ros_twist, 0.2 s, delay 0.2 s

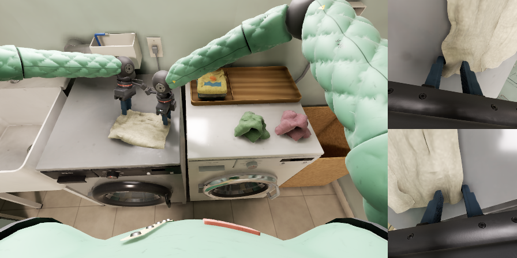R 657 131 16, -15 4 -99, 96 -23 -16, 34. L 704 331 23, -47 11 -88, -85 21 48, 30. Base. Head 0 56. Camera 138 5 722, 55 0 -83, 0 -100 0

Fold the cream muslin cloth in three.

right_twist: {linear: {x: -0.002, y: 0.002, z: -0.003}, angular: {x: -0.04, y: -0.14, z: 0.00}}
right_gripper: {position: 0.034}
left_twist: {linear: {x: -0.002, y: 0.002, z: 0.001}, angular: {x: 0.00, y: 0.00, z: 0.00}}
left_gripper: {position: 0.030}
cmd_vel: {linear: {x: 0.000, y: 0.000}, angular: {z: 0.00}}
head: {pan: 0.00, tilt: 0.00}
